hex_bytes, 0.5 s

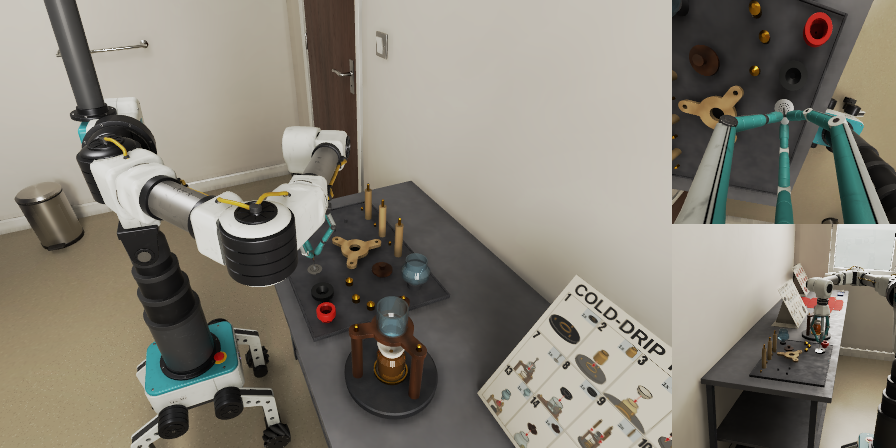R -91 633 793, 0 100 0, -100 0 -9, 8, tips 0 -8 199, 9 5 199, -10 6 199. Base. Camera 1497, -3 57 82, 100 5 0

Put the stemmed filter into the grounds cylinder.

C2262748C800800800FFF800800800800800800800800800800800800
